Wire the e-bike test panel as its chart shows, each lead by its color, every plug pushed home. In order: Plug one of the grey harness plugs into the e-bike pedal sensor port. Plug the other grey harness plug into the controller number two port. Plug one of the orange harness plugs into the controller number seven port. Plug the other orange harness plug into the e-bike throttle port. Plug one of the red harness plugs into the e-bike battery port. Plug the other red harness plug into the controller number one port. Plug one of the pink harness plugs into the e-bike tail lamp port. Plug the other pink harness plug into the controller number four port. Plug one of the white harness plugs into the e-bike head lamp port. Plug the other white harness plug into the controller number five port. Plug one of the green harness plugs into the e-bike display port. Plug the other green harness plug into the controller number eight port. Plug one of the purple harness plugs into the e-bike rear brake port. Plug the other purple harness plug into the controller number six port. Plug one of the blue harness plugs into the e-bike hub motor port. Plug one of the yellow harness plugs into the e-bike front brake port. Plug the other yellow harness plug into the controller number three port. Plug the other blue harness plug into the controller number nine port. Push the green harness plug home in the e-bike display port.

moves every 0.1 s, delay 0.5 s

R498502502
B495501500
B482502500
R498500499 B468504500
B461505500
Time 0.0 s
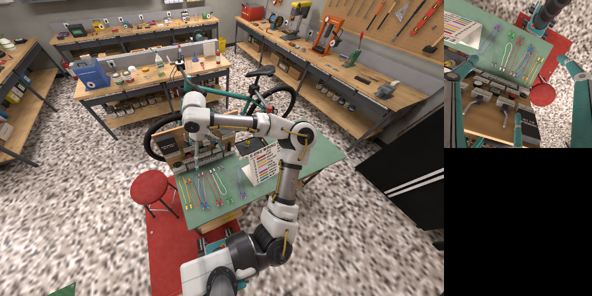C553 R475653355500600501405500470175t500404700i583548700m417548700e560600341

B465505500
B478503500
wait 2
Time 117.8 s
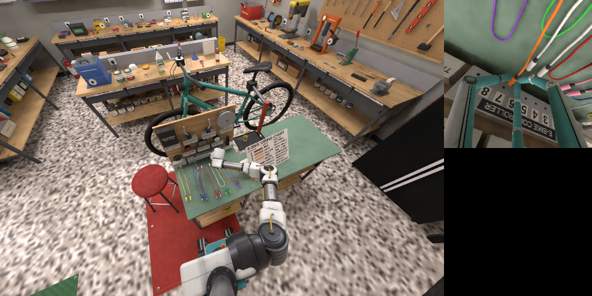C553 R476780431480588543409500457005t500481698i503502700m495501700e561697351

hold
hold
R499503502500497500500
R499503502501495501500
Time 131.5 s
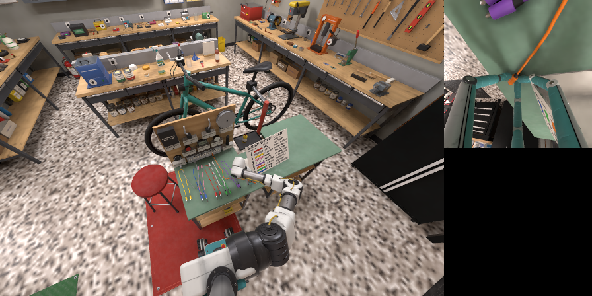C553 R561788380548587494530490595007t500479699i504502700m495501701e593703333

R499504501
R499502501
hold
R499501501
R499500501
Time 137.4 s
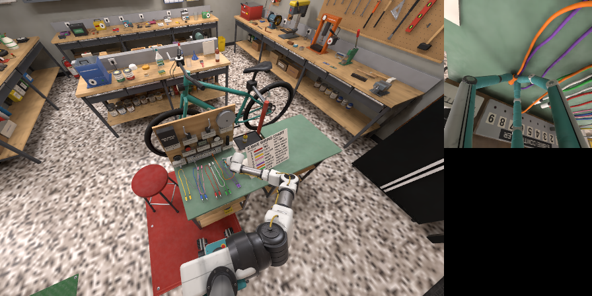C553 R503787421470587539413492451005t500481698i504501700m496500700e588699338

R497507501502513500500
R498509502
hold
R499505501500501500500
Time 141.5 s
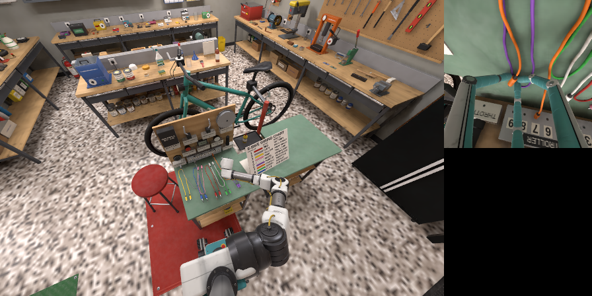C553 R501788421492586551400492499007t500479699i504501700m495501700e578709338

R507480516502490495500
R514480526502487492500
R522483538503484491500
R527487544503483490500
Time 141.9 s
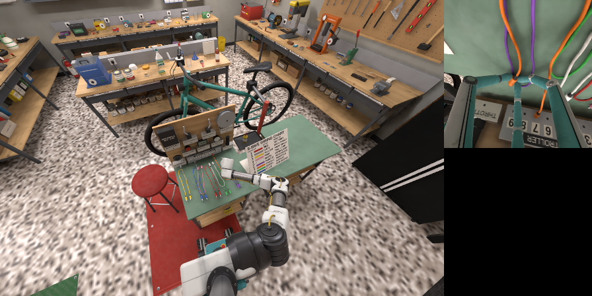C553 R501787421492586551400492498005t500481699i504501700m496501700e579708338

R524495544503484491500
R518502540503486492500
R510509534503488493500
R504513529502490494500
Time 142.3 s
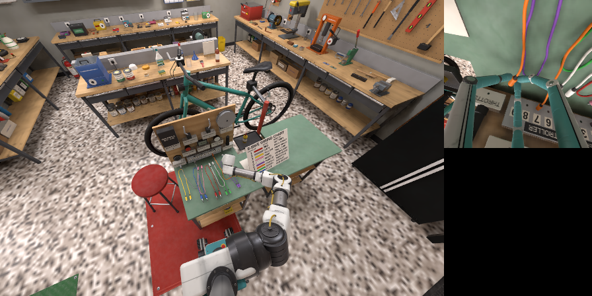C553 R505779428492585552401500484005t500481699i504501700m496501700e581703340

R500512523
R498508517
R497506510
R498503505501500500500
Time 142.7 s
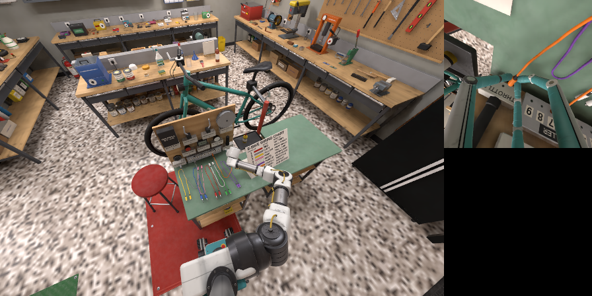C553 R512778442490584553406510467005t500481699i504501700m496501700e579699343

hold
hold
hold
hold
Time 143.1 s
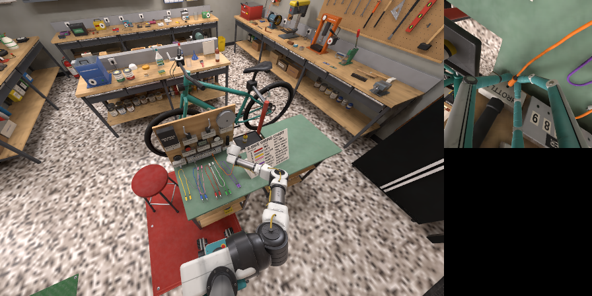C553 R513781448490584554409514462005t500481699i504501700m496501700e575699345

R498503505499499499500t500515495i478488489m523487488
R497504508i477488488m524487488
R496503509499499499500
R496503509t500515495
R496502508
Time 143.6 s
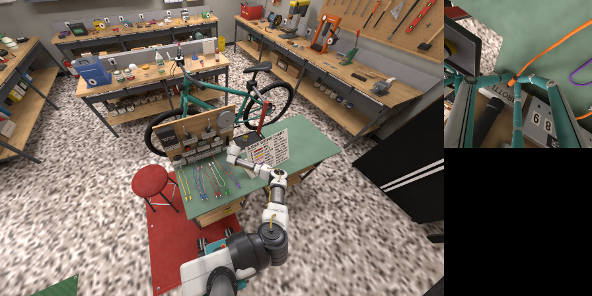C553 R512781448490583555408514462005t500481699i504501700m496501700e575699345

R496501508
R495501509t500517494i474486486m527485485
R495501510t500520493i471484484m530483483
Rt500522493i467483482m532482482
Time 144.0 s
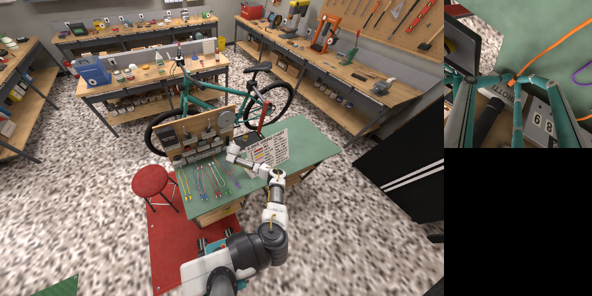C553 R512781450490584553409514461005t500481698i504501700m497501700e573699346

hold
R496501505m531482482
R496501504
hold
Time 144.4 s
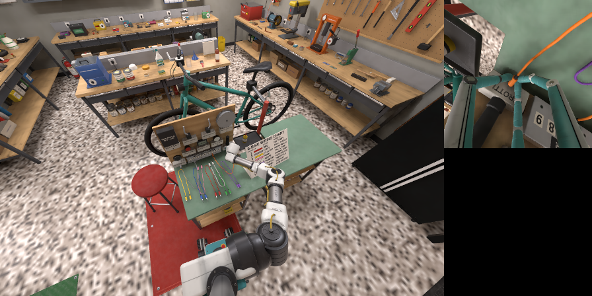C553 R511781451490584553409514461004t500481698i505501700m498501699e570699347

R497501504
hold
hold
R496500504t500526491i462481478m535479478
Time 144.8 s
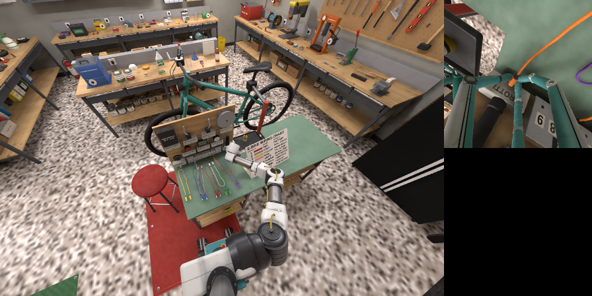C553 R511782452491584553409514461004t500482698i505500700m498501699e570699347

R495499504t500527490i461480477m536479477
R494499506
R493499508m537479477
R492499509e511492499
R492499511
R491499512i460480476
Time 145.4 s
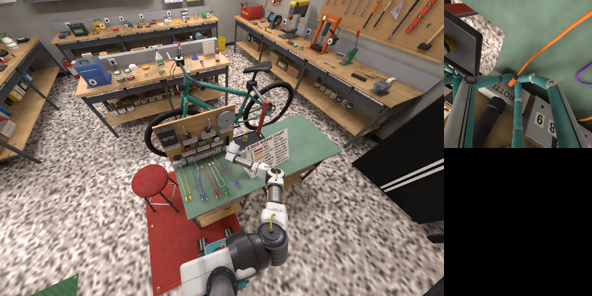C553 R511781451491584553409514461004t500482698i505500700m498501699e570699347

R490500513
hold
Rm534479477
hold
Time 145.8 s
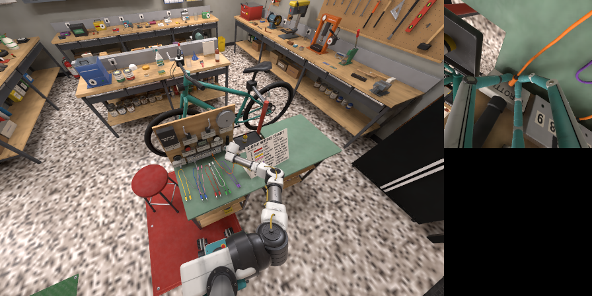C553 R511781452491584553409515462004t500482698i506500700m499501699e569698348

hold
R494500505m533479478
R496500503
R496500502
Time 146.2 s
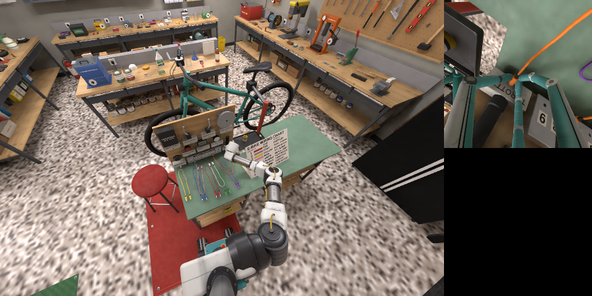C553 R510781454491584553409514462005t500482698i507499700m501501699e567698349

hold
hold
hold
Rt500489500i498504499m493502501
hold
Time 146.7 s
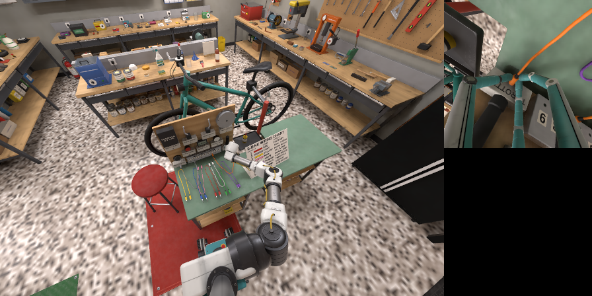C553 R510781453491584553409514462006t500482698i507499700m502501698e568698348

Rt500489500m494502501
R498502503t500496500i498503499m495502501
Rt500503500m492502502
Rt500505500m489503503
Rm487503504
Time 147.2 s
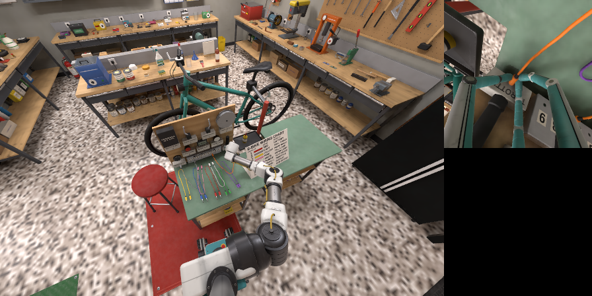C553 R509781453490584554409514461009t500477697i507500700m498502699e568698348

Rm486503504
Rm486503504
Rm486502503
Rm487502502
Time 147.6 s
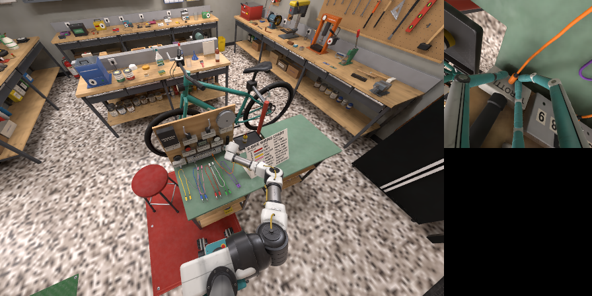C553 R510781453490584554409514461014t500472697i507503700m497503699e569698348

Rm489501501
Rm490501500
Rm490501500
R497498503m490501501
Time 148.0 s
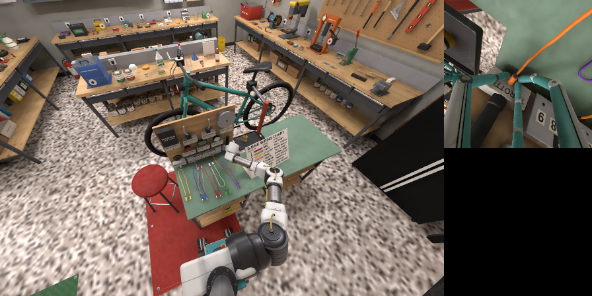C553 R510781453490584554409514461013t500474697i506503699m494503700e569699348

R498492499m490501503
R499486490m492501503
R501482477m495501503
R503483464496506502500t500500501m503501501
R504485454492515507500t500498501m506500499
R500490449486528512500t500498501m506499498
R493494447482540516500t500498501
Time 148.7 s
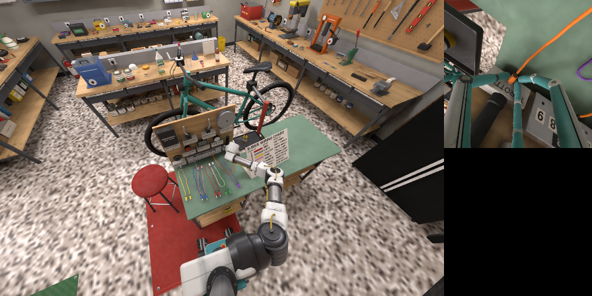C553 R510779451490584554409514461017t500474697i506503699m488503701e571698347

R487496448479548516500e511501494
R485498450478553515500e503503497
R485499453479556513500t500499500e498505499
R485500454480557510500
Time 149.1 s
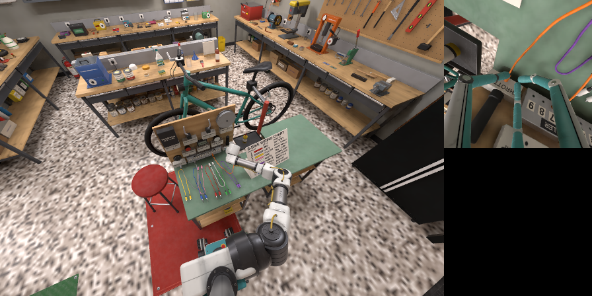C553 R511773434492588547402502479015t500473699i506503699m493503700e581696344

R485500455481558506500
R485500456482558503500
R485499456483559499500
R485500456484559496500e487513498
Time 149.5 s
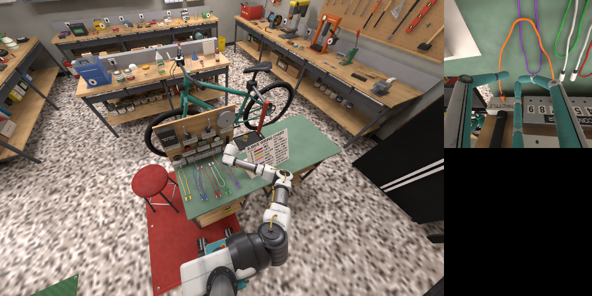C553 R507772415499596528410487541015t500471699i506503699m494503700e579698343

R484500456486559493500e490503502
R484500456487559490500e497486509
R485501457488558486500e500470516
R486503456489558483500e501464518
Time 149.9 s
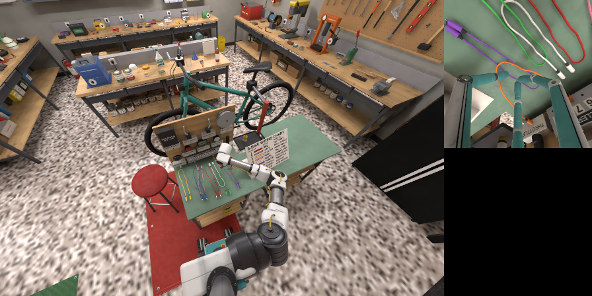C553 R504771400505600508450496587016t500471699i506503699m494503700e572703344

R486506457490557480500e497468516
R486510457491556477500e493475513
R487513461492553476500e491486509
R488516465494547475500e491495504
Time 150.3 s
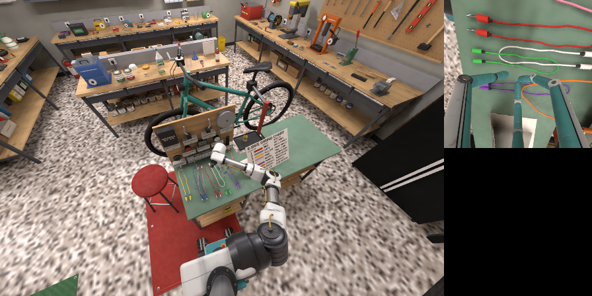C553 R500771383513598486517512598016t500471699i506503699m494503700e565701348

R490515472496538478500e494495503
R493513480497527483500e498494503
R495509489498517489500
hold
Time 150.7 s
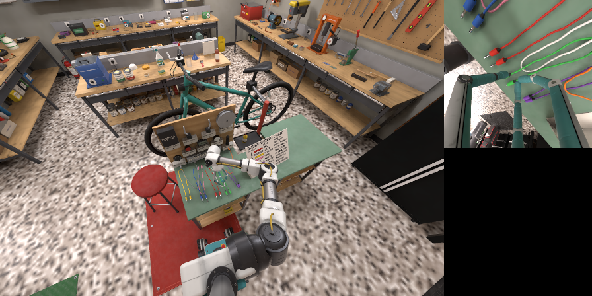C553 R496773366521591464576508565016t500471699i506503699m494503700e559693353

R497503500
hold
hold
hold
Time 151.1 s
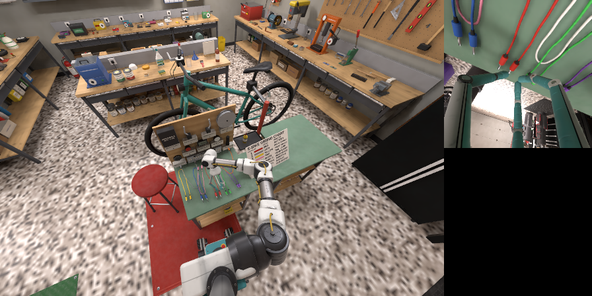C553 R495776357525584452594491533016t500471699i506503699m494503700e553692355

R499508501499500500500
R499515501498500500500
R499521500497500499500
R499524501497500499500
R499523500
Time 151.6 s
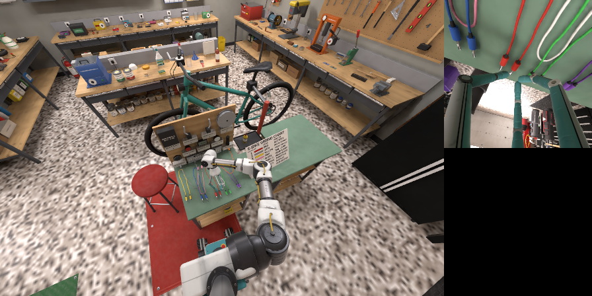C553 R494776356525584451595490530016t500471699i506503699m494503700e552692355

R499520500
R499516501
R499514502
hold
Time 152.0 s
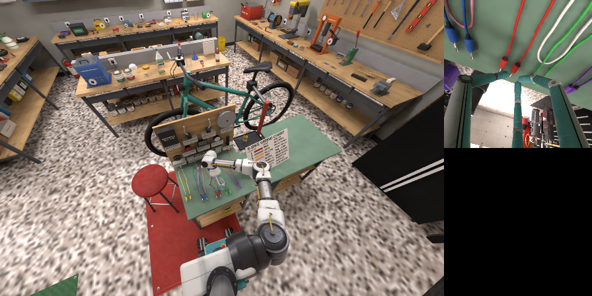C553 R494781356525582448595490530016t500471699i506503699m494503700e550695354

R498507502
hold
Rt500500501
hold
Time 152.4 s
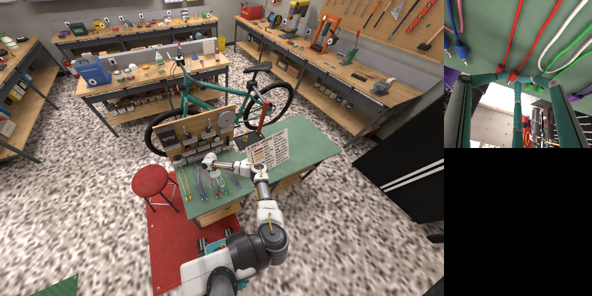C553 R495786355525581448595490531016t500471699i506503699m494503700e548698353

Rt500498502
Rt500504500i496498500m504498499
Rt500505500m504498500
Rt500506500
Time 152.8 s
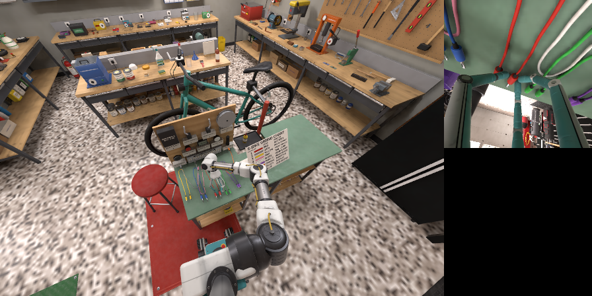C553 R495788356525582448595491531015t500472699i506503699m494503700e548698353

Rt500505500
Rt500509497i487493494m514493493
Rt500519493i475486487m526486486
Rt500527489i465480479m535480478
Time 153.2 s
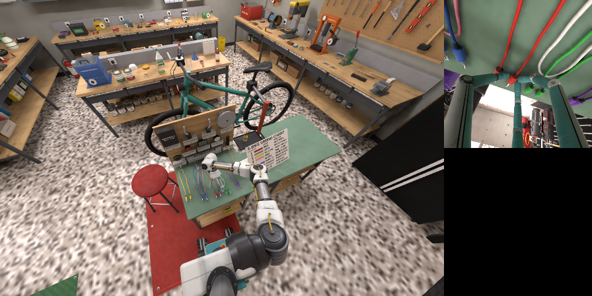C553 R494788356525582448595491531011t500475700i505502700m494502700e548698353

Rm534481480
Rt500525491
Rt500517495i475485486m526486486
Rt500516495i476486487m525486487
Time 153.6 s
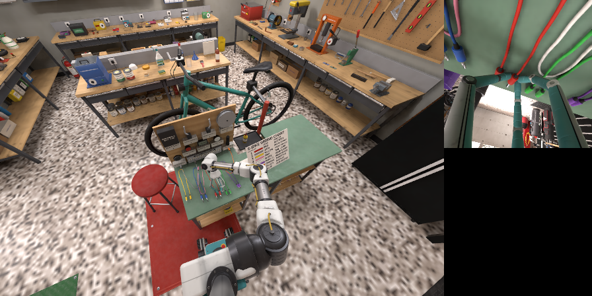C553 R495788356525582448595491531007t500478699i504502699m496502700e548698353

Rt500519494i472484485m528484485
Rt500517495i476486487m525486487
R498501502
R498499502
R498492502
R498484502
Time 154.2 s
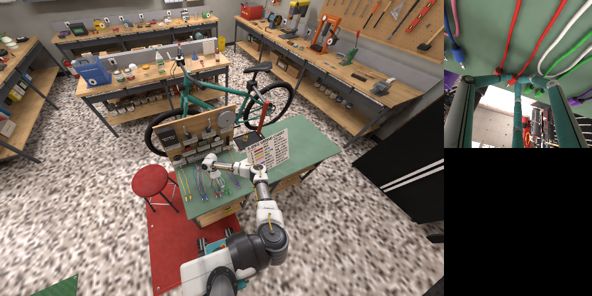C553 R495788356525582448595490531006t500479698i503502699m496502700e548698353

R498474503499499500500
R497466504499497501500e520477507
R492455506500491503500e515460513
R488445507501485505500e511445517
R484436509501479507500e505434518
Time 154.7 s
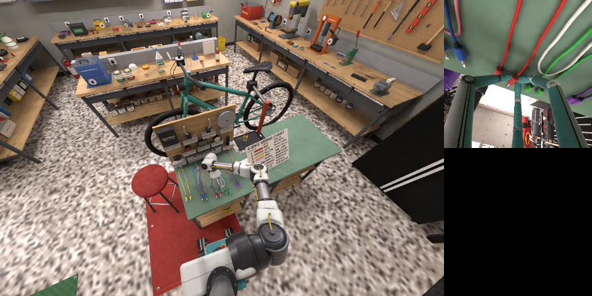C553 R495785355525582448595490531007t500479698i504502699m496502700e549697353

R482430511500475508500e500426516
R479430513500470512500e502431511
R477432514501465517500e508442506
R476437515502458522500e517454502
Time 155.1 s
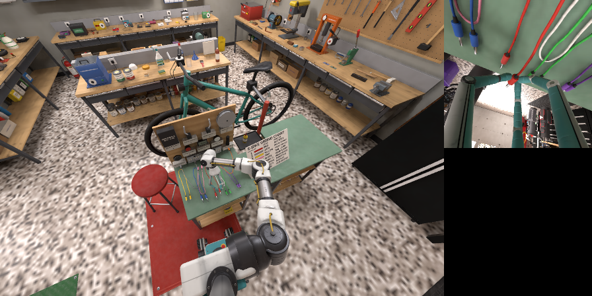C553 R492768357527583452591494541006t500479698i504502699m496502700e550687357

R475440516503453525500t500519494i472484485m528484485
R474442517504449525500t500522493i469482482m531482482
R472443518506447523500t500525492i466480480m534481480
R469448517508446520500
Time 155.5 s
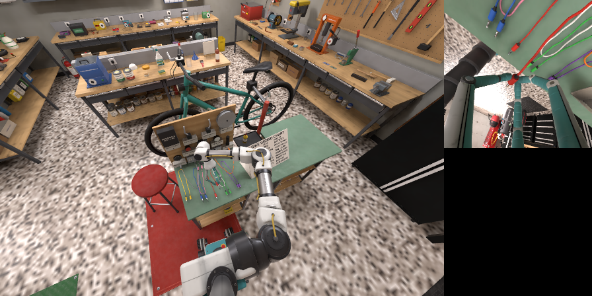C553 R486744362529588464570506571006t500479698i504502699m496502700e547665362

R465455515510446517500e508476498
R460464513511445514500
R454472512513444512500
R448483509515444509500t500521493i470483483m530483483
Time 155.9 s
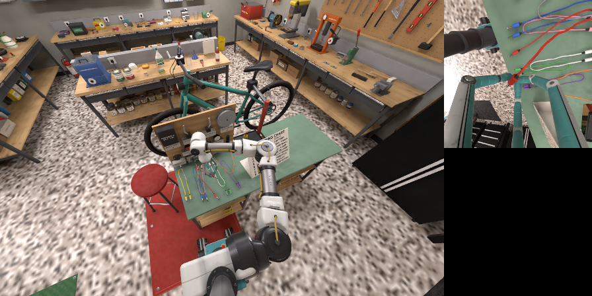C553 R478725368520596481522514596006t500479698i503502699m496502699e550653361

R443491507517444506500t500523492i468481481m533482481
R438497504520445502500t500525492i467480480m534481480e477492500
R436502504522446500500e474495500
R435505505524446497500e473502500
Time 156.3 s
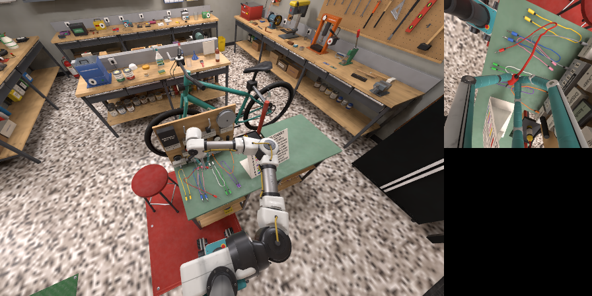C553 R465713374506600503457500590006t500479698i503502699m496502699e548650362

R437508508525447494500e472501499
R442515515526449492500
R448520522527453490500
R459520526524462490500
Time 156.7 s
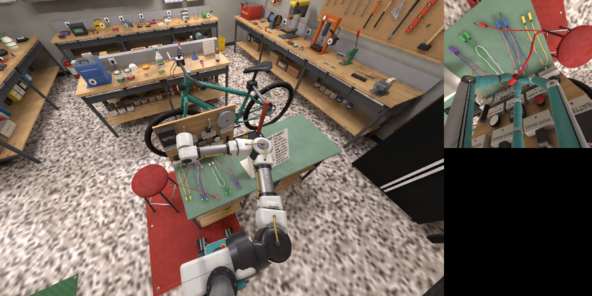C553 R444710377493597524412482544006t500479698i503502699m496502699e539649362

R468518527519472492500
R476514529511484495500
R481512529505492498500
R484509527t500517495i475485486m526486486
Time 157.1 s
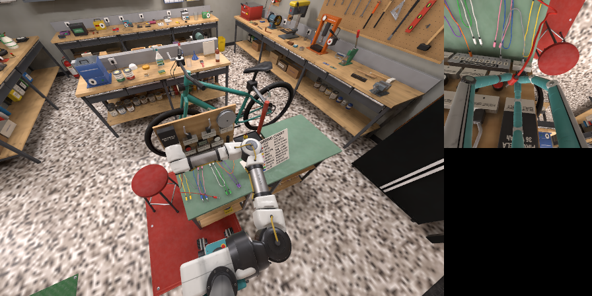C553 R424713382480587544403487480006t500479698i503502699m496502699e528652362

R488507523t500516495i476486487m525486487e497495499
R492505516
Rt500517495
R497501503
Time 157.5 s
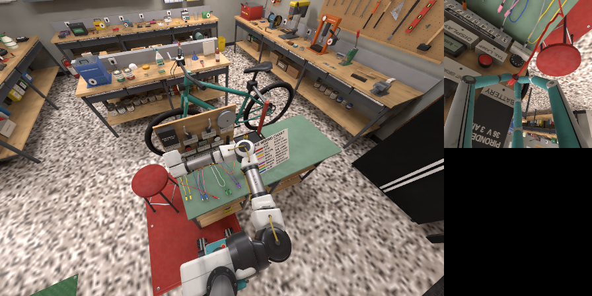C553 R415717392474581552411500455006t500479698i503502699m496502699e523654361

hold
hold
hold
hold
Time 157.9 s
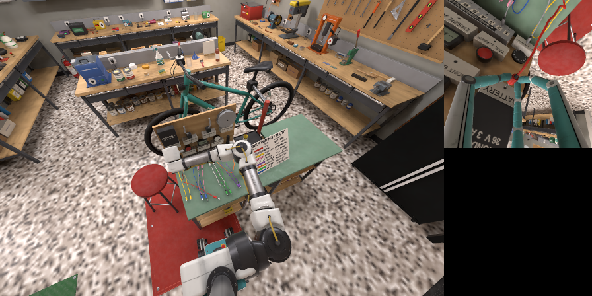C553 R412717397473581552411500455006t500479698i503502699m496502700e521653360

hold
R497502501
hold
hold
